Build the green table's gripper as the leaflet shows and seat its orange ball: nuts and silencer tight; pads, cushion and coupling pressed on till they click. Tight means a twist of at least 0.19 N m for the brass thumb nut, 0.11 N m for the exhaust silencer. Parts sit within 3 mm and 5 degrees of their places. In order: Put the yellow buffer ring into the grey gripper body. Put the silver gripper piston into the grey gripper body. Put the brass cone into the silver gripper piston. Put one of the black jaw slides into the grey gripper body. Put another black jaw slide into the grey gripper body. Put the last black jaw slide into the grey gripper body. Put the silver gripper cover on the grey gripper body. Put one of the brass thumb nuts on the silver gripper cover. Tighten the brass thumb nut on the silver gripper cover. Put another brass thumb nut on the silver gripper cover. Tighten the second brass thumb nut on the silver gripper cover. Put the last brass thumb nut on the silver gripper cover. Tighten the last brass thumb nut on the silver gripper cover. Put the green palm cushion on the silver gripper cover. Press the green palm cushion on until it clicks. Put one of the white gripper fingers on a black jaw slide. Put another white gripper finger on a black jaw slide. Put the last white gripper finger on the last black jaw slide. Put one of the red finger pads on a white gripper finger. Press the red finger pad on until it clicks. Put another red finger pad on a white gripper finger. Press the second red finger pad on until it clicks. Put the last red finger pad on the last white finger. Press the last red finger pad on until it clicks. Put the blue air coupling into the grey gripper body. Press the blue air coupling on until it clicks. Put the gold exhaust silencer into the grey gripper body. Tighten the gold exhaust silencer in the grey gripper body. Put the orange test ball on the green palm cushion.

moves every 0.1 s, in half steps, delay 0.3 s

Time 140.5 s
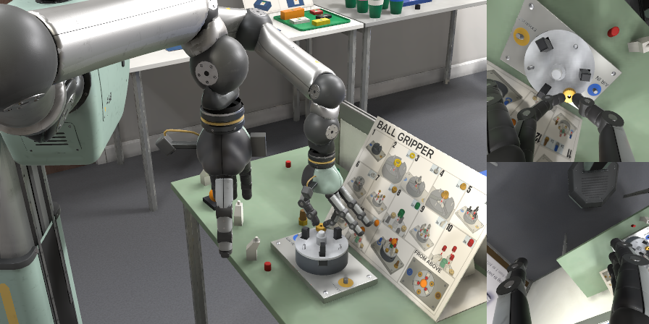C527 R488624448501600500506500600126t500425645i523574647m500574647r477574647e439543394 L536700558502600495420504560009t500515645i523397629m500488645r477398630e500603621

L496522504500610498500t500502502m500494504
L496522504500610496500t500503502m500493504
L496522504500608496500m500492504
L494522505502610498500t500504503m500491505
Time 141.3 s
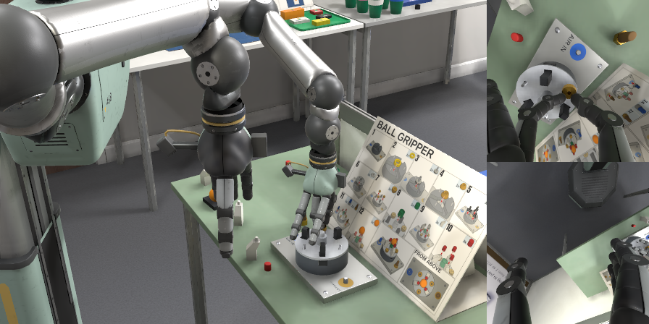C527 R488624448501600500506500600126t500425645i523574647m500574647r477574647e439543394 L537700557501600496561502579007t500514644i523397629m500489645r477398630e503594617

L490500517504542500500t500500499m500486506
L492494515t500498498m500485506
L495496507t500498499
Lm500496501
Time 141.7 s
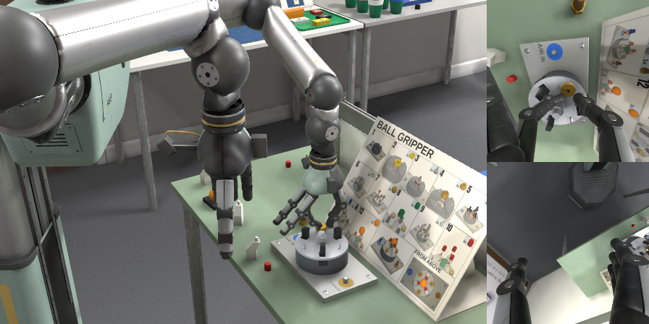C527 R488624448501600500506500600126t500425645i523574647m500574647r477574647e439543394 L536699557501600496597500524011t500518646i523397629m500490645r477398630e505590616

L496496500m500506498
Lm500509497
Lt500502500m500504497
Lt500506500m500498498
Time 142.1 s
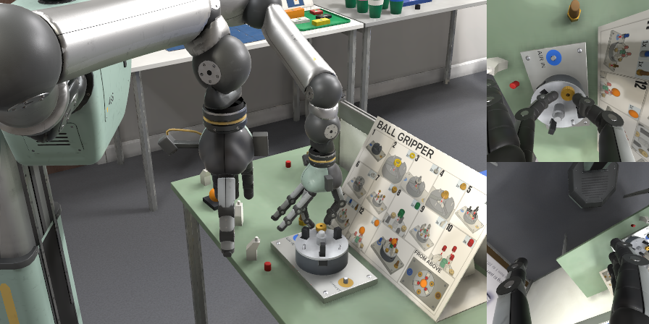C527 R489624449501600500505500600126t500425645i523574647m500574647r477574647e439543394 L535699558500600497597501522021t500516645i523397629m500478650r477398630e504589616

Lt500508500m500493499
Lm500494500
hold
hold
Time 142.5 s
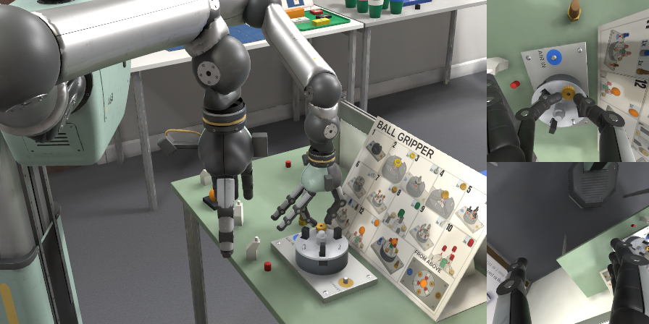C527 R489624448500600500506500600126t500425645i523574647m500574647r477574647e439543394 L535699558500600497598500522019t500519645i523397629m500482647r477398630e504588616

hold
hold
L496504502485500496500
L494510505459502490500e458516591
L495514507457502489500
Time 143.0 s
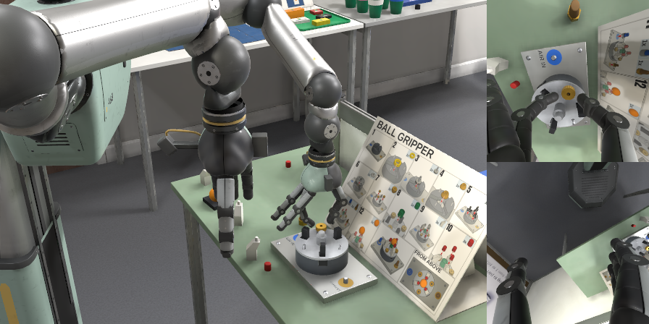C527 R489624448501600500506500600126t500425645i523574647m500574647r477574647e439543394 L535699558500600497598500522029t500524645i523397629m500478647r477398630e504588616

L495514507475500493500
L496510500
hold
hold
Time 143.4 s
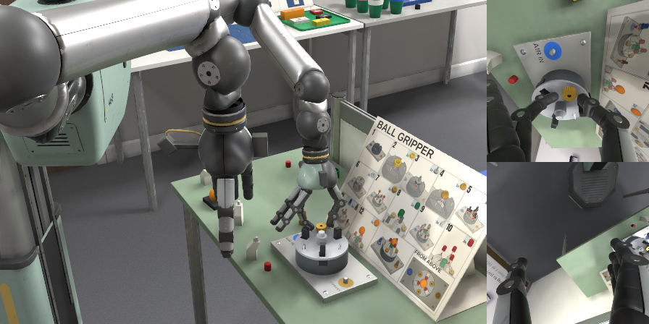C527 R488624449501600500506500600126t500425645i523574647m500574647r477574647e439543394 L535701558506597475598500521029t500524645i523397629m500478647r477398630e498591630

hold
hold
Lt500499500m500504500
Lm500505500
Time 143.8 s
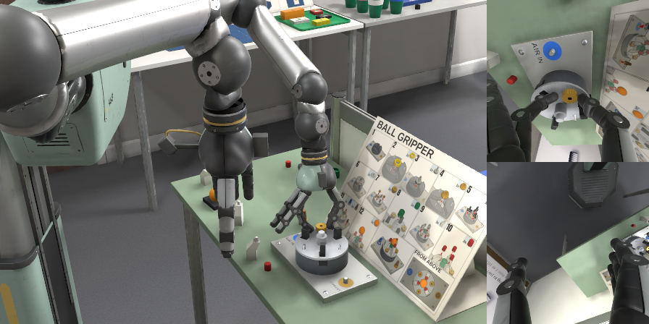C527 R489624448500600500506500600126t500425645i523574647m500574647r477574647e439543394 L535702558506596473598500521029t500524645i523397629m500477647r477398630e496592632

Lm500505500
Lm500505500
Lm500505500
Lm500505500
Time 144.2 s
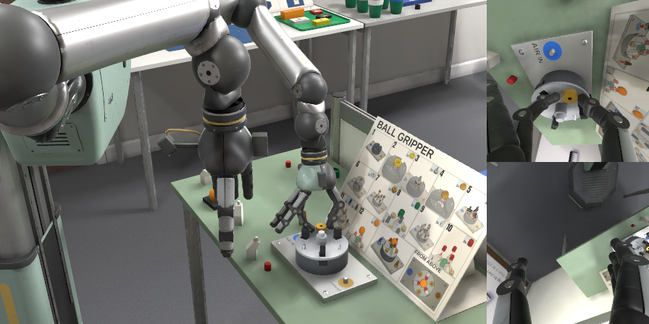C527 R489624449501600500506500600126t500425645i523574647m500574647r477574647e439543394 L535702558506596473598500521026t500524645i523397629m500481647r477398630e496593632

Lt500498499m500502499
Lt500485495i500502502m500519491r500501501
Lt500473488i500505504m500535479r500504503
Lt500466482i500508507m500544468r500507506
L498498502500506500500r500506505
L498496504500518500500i500506505m500544468r500506505
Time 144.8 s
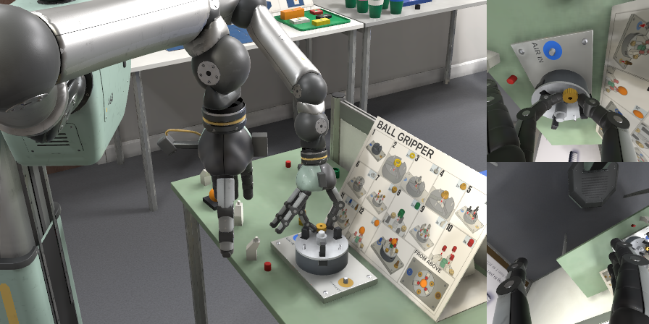C527 R489624449501600500506500600126t500425645i523574647m500574647r477574647e439543394 L535702558506596473598500521020t500523645i523397629m500486646r477398630e496593632

L499496506500526500500i500507505r500507505
L499496506500528500500t500468484
L499496508500528498500
L499496508500528498500t500469484i500503502r500504502
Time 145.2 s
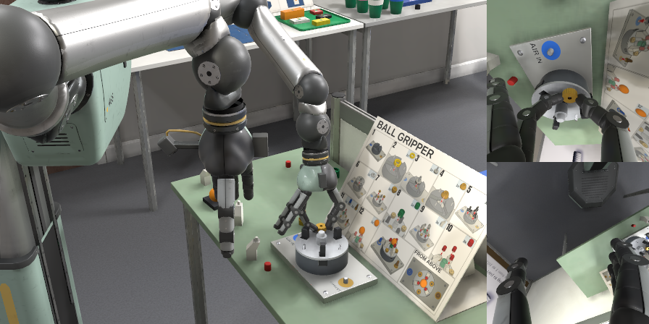C527 R489624448500600500506500600126t500425645i523574647m500574647r477574647e439543394 L535702558504596472599500515017t500521644i523405636m500487646r477405636e497592631

L499496508500528500500i500504502r500504503
L499496510502528500500r500505503
L501496510502528500500
L501496510500528500500i500504502r500500499
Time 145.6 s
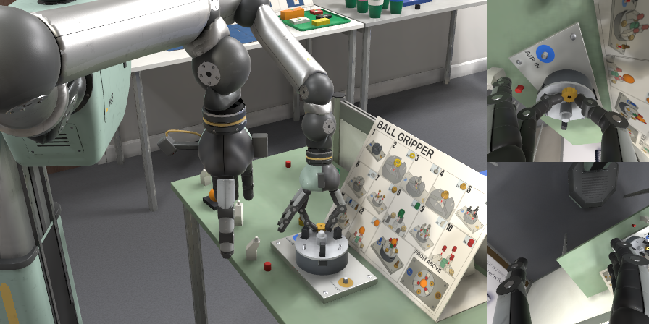C527 R489624448500600500506500600126t500425645i523574647m500574647r477574647e439543394 L535702558499596472600499494016t500520644i523411640m500487646r477411640e498591629

L501496510500522498500i500505502r500501500
L504498516502510498500t500471485i500505502r500502501
L504498518i500504502r500505502
hold
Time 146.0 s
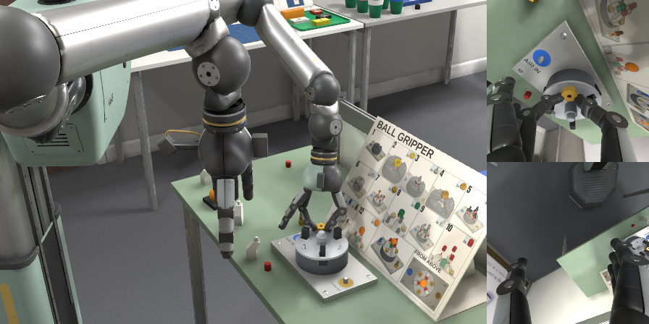C527 R489624448501600500506500600126t500425645i523574647m500574647r477574647e439543394 L535702557492596472596500473013t500519643i523415642m500488645r477416643e500590625

Lt500475486i500502501r500503501
L505504508500500500500t500480489m500534474r500502501
hold
Li500501500
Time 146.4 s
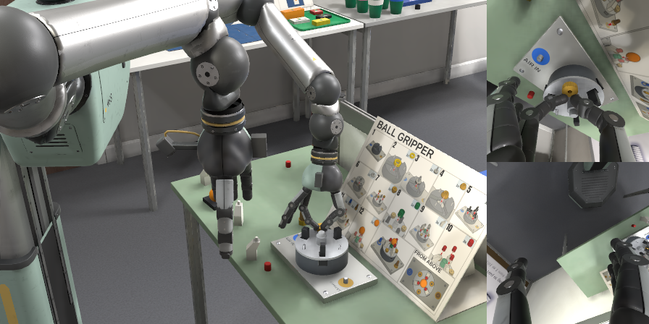C527 R488624448501600500506500600126t500425645i523574647m500574647r477574647e439543394 L534701556491596472595499467000t500509640i523421644m500497642r477420644e501589625

hold
Lt500482490i500499499m500533476r500499500
Lt500493497i500490495m500518489r500491495
L503504512502498498500t500509503i500481489m500493501r500483490
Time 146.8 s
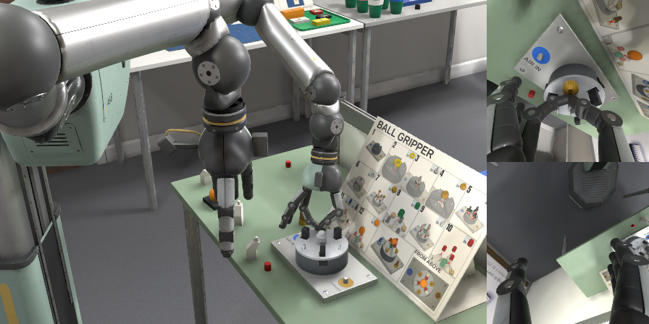C527 R489624449500600500505500600126t500425645i523574647m500574647r477574647e440543394 L534701556491595471594499467000t500508640i523422645m500497642r477422645e501589625

Lt500517504i500482489m500480504r500482489
Lt500517504i500487491m500480504r500487491
Lt500515504i500491493m500479505r500491493
L497506508t500506502m500482505
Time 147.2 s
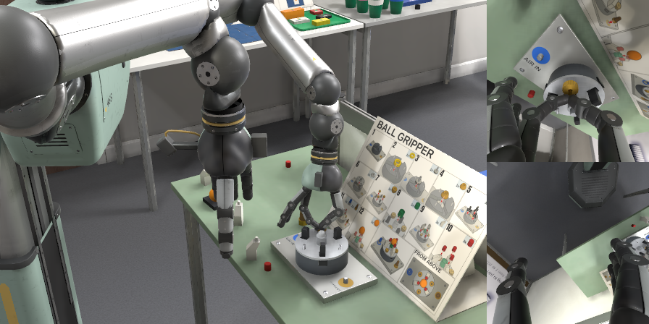C527 R488624448501600500506500600126t500425645i523574647m500574647r477574647e439543394 L534701556491595471594499467000t500509640i523413640m500496643r477414641e501589625

Lm500495501
Lt500499500m500502500
Li500499499m500505499r500499499
hold
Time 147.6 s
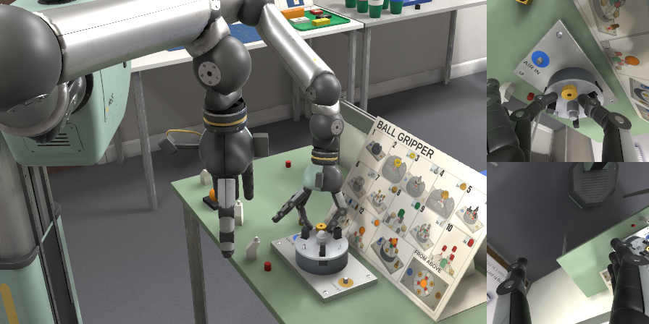C527 R489624449500600500506500600126t500425645i523574647m500574647r477574647e439543394 L535702557492596472595499468034t500526645i523399630m500474647r477400631e501590625

Lt500499500
hold
Lr500498498
hold
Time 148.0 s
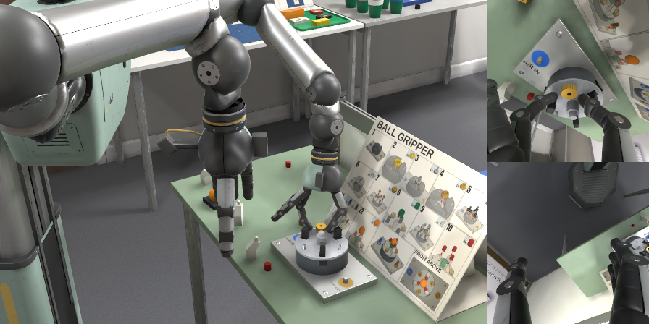C527 R489624448501600500506500600126t500425645i523574647m500574647r477574647e439543394 L535702557492596472595499468030t500525645i523398629m500477647r477399630e501589625

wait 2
L498498500502498500500
L496498498
L498498498502500500500
hold
L498498502
hold
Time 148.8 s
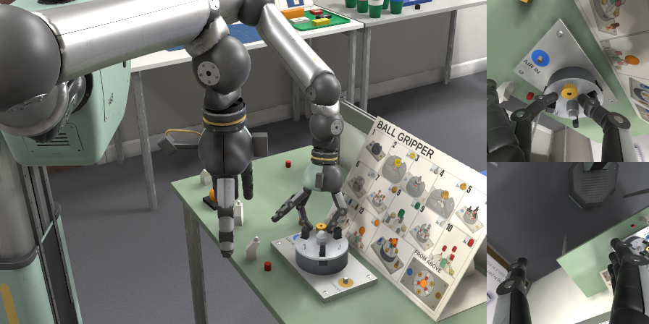C527 R489624449500600500506500600126t500425645i523574647m500574647r477574647e439543394 L535702556492596473595499469030t500524645i523397629m500477647r477399631e501589625

L498498504508488499500
L501500512528460499500
L504500516540444498500
L502500514536452496500
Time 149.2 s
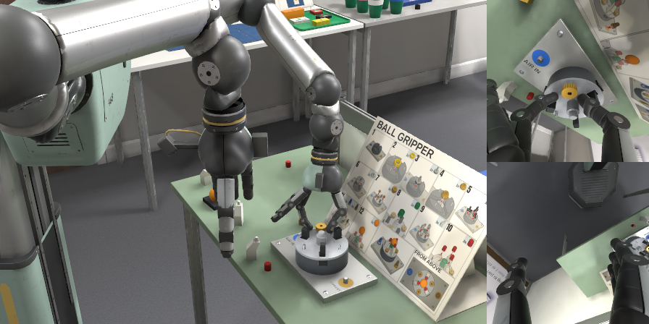C527 R489624448500600500506500600126t500425645i523574647m500574647r477574647e439543394 L535702556492596473595499468029t500524645i523397629m500477647r477399631e501589624

L501500510524468495500
L501500506512484497500
L498500504
hold
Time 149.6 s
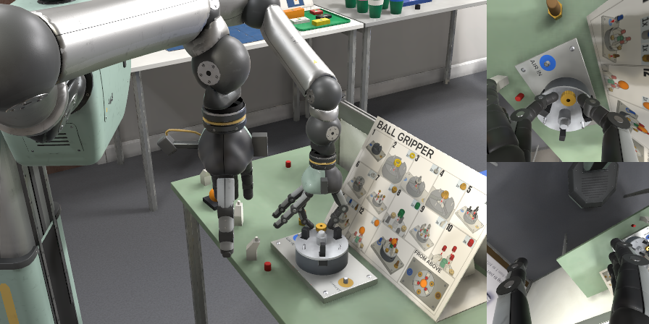C527 R489624448501600500506500600126t500425645i523574647m500574647r477574647e439543394 L536702560499600495600501501029t500524645i523397629m500477647r477399631e504589617

hold
L495498492t500497500m500503500r500498498
L492498485t500495500m500505500
L495498489t500495500m500505500
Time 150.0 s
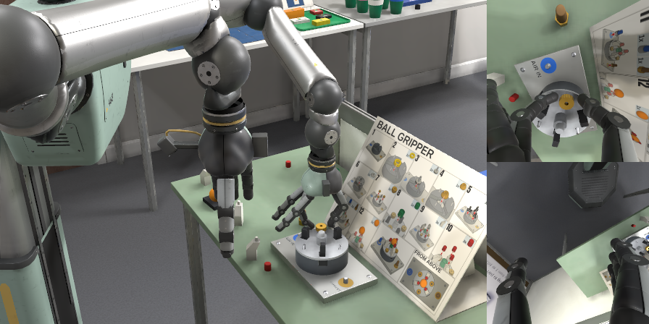C527 R489624448500600500506500600126t500425645i523574647m500574647r477574647e439543394 L536702561500600500600500508029t500524645i523397629m500477647r477399631e505589615

Lt500499500m500505500r500498498
Lt500500499m500505500
Lt500493498i500501501m500509497r500498498
Lt500479492i500504504m500526487r500501500
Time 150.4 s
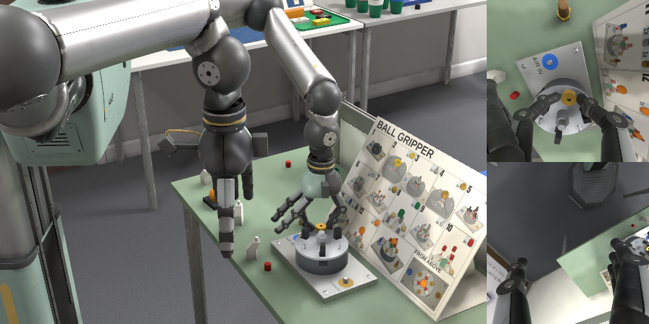C527 R489624448501600500506500600126t500425645i523574647m500574647r477574647e439543394 L535702558500600500600500508023t500522645i523397629m500481647r477399631e505590613

Lt500468485i500506505m500540474r500503503
Lt500466481i500506505m500544469r500505504
L496498500500502500500t500466481i500506505r500505504
L496498500500508500500t500467482i500506505r500505504
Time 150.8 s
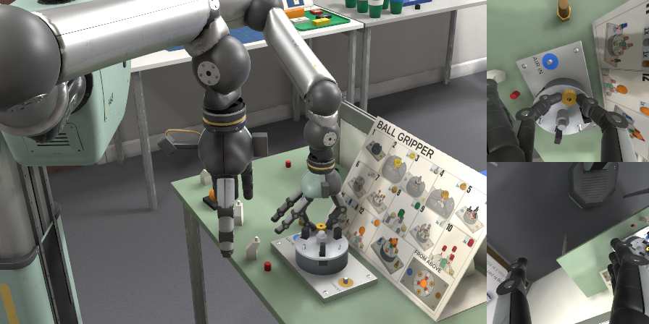C527 R489624449501600500506500600126t500425645i523574647m500574647r477574647e439543394 L535702558500600500600500508019t500521645i523398630m500484646r477401632e505590613

L496498500500514500500i500507505r500505503
L496498500500516500500
L496498500500516500500r500503502
L496498498498512500500i500504502r500506503
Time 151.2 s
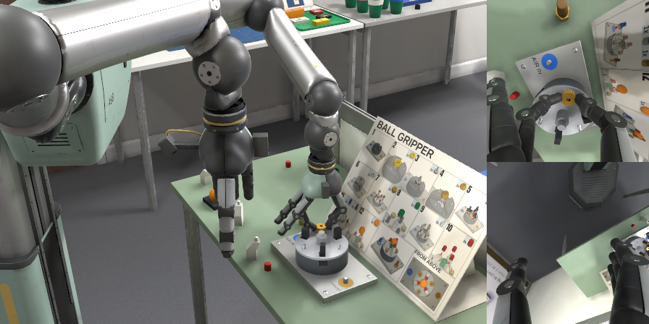C527 R489624448500600500506500600126t500425645i523574647m500574647r477574647e439543394 L535702558500600500600500506017t500519644i523405636m500484646r477407637e505590613

L496498496498510500500i500505503
L496498496500508500500
L496496496500506500500i500505502r500505502
L496496496500506500500i500503501r500505502
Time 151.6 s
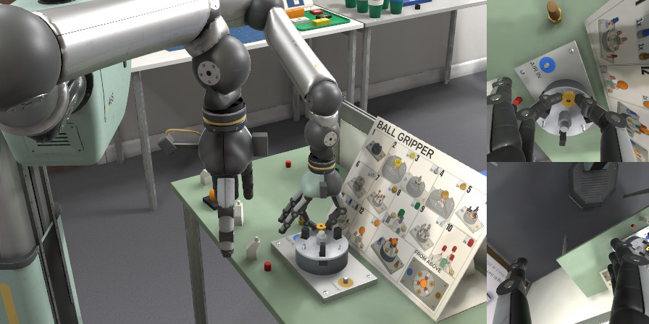C527 R489624449501600500506500600126t500425645i523574647m500574647r477574647e439543394 L535702559500600500600500496017t500519644i523412640m500485646r477412641e505589613

L496498496500508500500i500503501r500505502
L496498496500512500500i500504502e505492487
L496496496498514500500
L495498494498510500500
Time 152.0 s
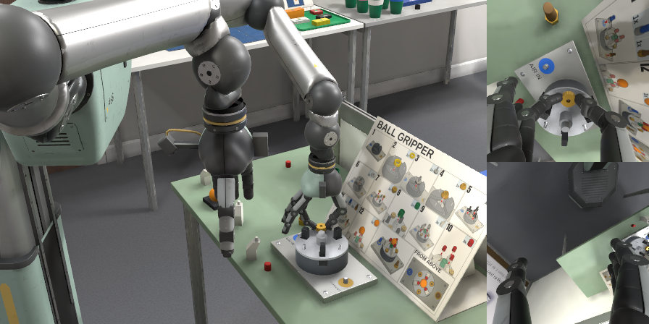C527 R489624449500600500506500600126t500425645i523574647m500574647r477574647e439543394 L535702559500600500600500492017t500519644i523418643m500485646r477420644e505589613

hold
hold
hold
L498498500500500500500
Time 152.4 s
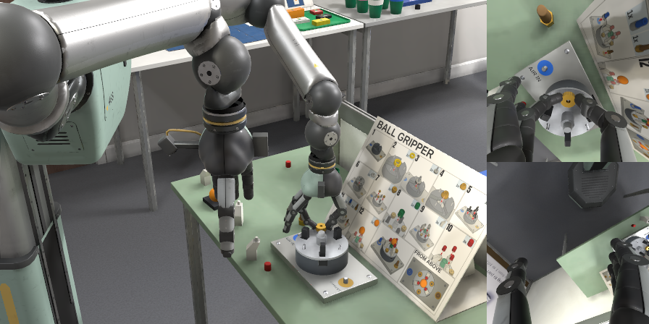C527 R489624449500600500506500600126t500425645i523574647m500574647r477574647e439543394 L535702559500600500599500485017t500519644i523421645m500485646r477422645e506587612

hold
hold
hold
L498498500500500500500
hold
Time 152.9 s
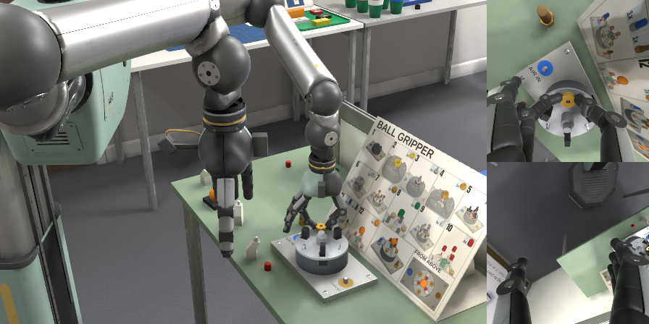C527 R489624448501600500506500600126t500425645i523574647m500574647r477574647e439543394 L536702559500600500599500486016t500519644i523422645m500485646r477422645e506587612

hold
hold
L498498500500500500500
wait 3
Lt500474487m500537477
Lt500490496m500516494
Lt500501500m500501500
Lm500499500
hold
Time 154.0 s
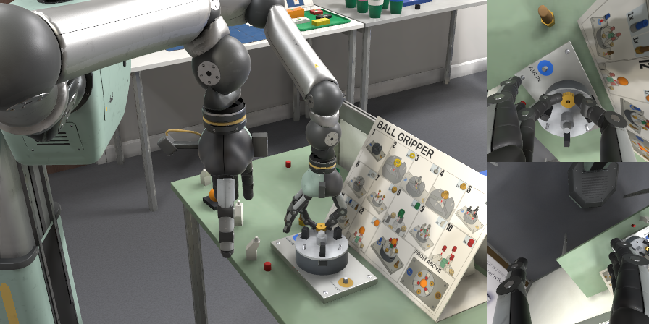C527 R489624448500600500506500600126t500425645i523574647m500574647r477574647e439543394 L536702559499600500599501487016t500519644i523422645m500485646r477422645e506587612

Lt500500499
Lt500502500i500498499m500498500r500498499
Lt500503500
Lm500498500
Li500497498m500498500r500496498
Li500487493m500498500r500489494
Li500486492r500487492
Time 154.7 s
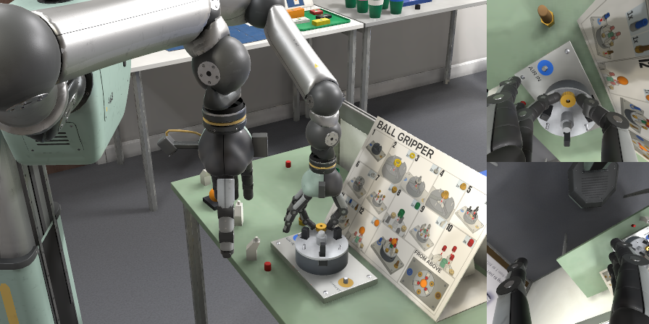C527 R489624448500600500506500600126t500425645i523574647m500574647r477574647e439543394 L536702559499600500599501486025t500523644i523420644m500480646r477421644e506587612

Li500487491r500484490
Li500490492m500499500r500488492
Li500491493r500491493
Lr500495496
hold
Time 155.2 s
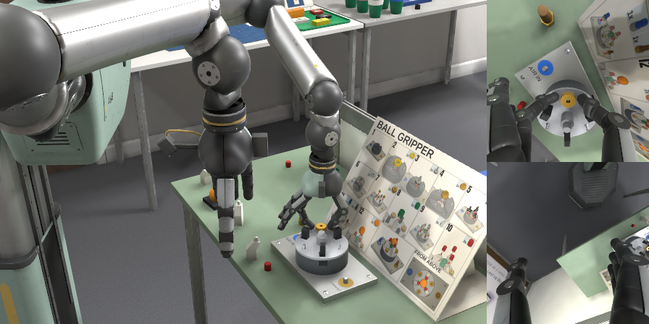C527 R489624448500600500506500600126t500425645i523574647m500574647r477574647e439543394 L536702559499600500599501486028t500524644i523407637m500478646r477407636e506587612

L498496502t500502500m500498500
L494476503500504500500t500503500m500497500
L491456509
L483464544498498498500
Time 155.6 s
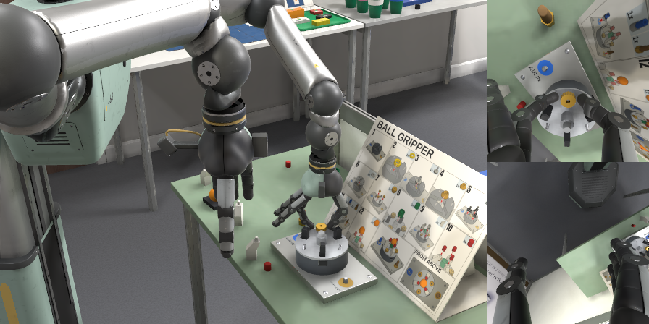C527 R489624448501600500506500600126t500425645i523574647m500574647r477574647e439543394 L536702559499600500599501486029t500524644i523398629m500478646r477398629e506587612

L475490587498492500500
L472510614500488500500
L471520620500486500500
L470524616500482500500
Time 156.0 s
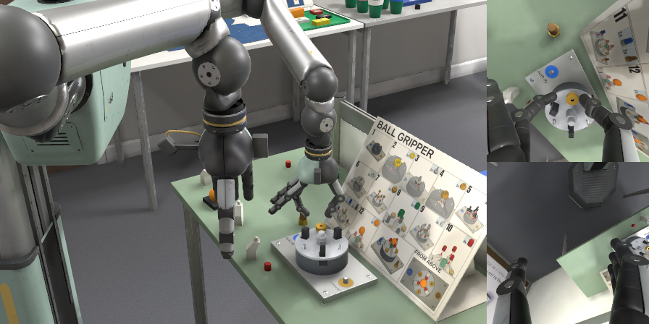C527 R489624448500600500506500600126t500425645i523574647m500574647r477574647e439543394 L533696566500600500599500487034t500527645i523398630m500475647r477398629e504583618

L472524614500480500500e440518579
L485524616500480500500
L506522610500480500500
L550516587500480500500
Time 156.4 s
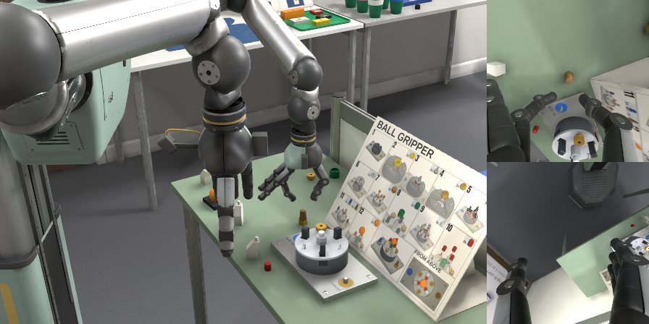C527 R489624449501600500506500600126t500425645i523574647m500574647r477574647e439543394 L527701592500600500600500499034t500527645i523398630m500475647r477398629e493584638

L591508556500482500500
L612502530502482500500
L618500515502484498500
L610500508502488498500
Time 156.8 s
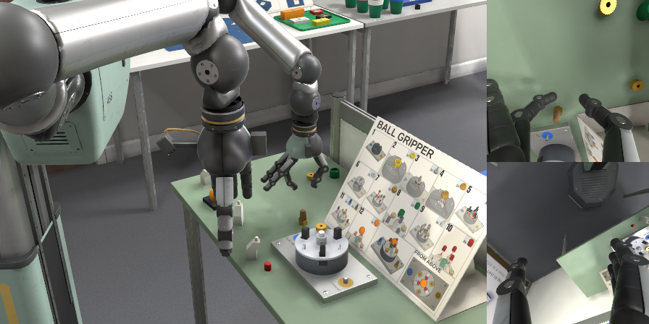C527 R488623449501600500506500600126t500425645i523574647m500574647r477574647e439543394 L534705613500600499599500514034t500527645i523398630m500475647r477398629e484587648

L600504509502490498500
L569514508
L539524506500498498500
L514520502
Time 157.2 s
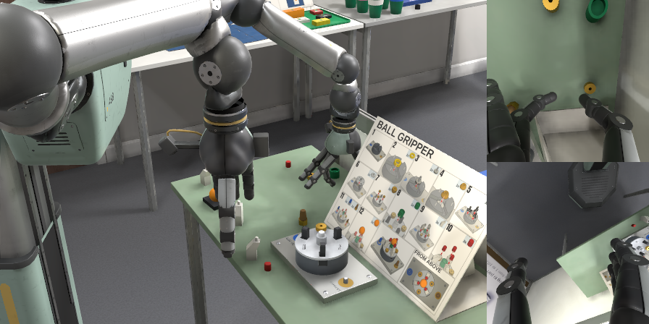C527 R489624449500600500506500600126t500425645i523574647m500574647r477574647e439543394 L559706617500600499597500524034t500527645i523398630m500475647r477398629e495592633

L502508502
hold
hold
L500512504502496500500
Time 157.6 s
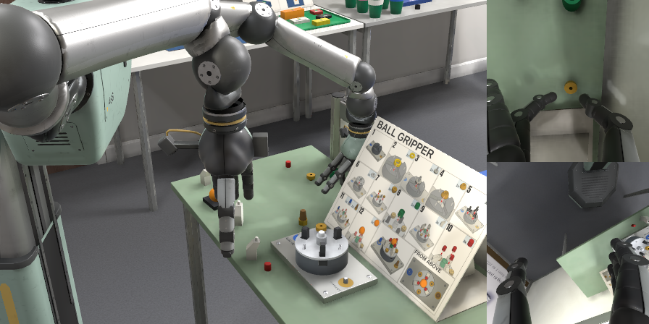C527 R489624449501600500506500600126t500425645i523574647m500574647r477574647e439543394 L567710617500600499597500526034t500527645i523398630m500475647r477398629e501599620

L503528508502494500500
L498534504
L498526502
L496514500
